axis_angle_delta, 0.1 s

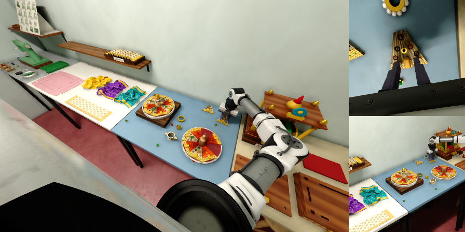R 866 -24 828, 0 0 -100, -11 -99 0, 29. Base. Camera 240 37 1451, 59 31 -74, 47 -88 0

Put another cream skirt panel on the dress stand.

position: 0.0 0.0 -0.5; rotation: 0.20 -0.08 0.98 0.2
base: 0.0 0.0 0.0
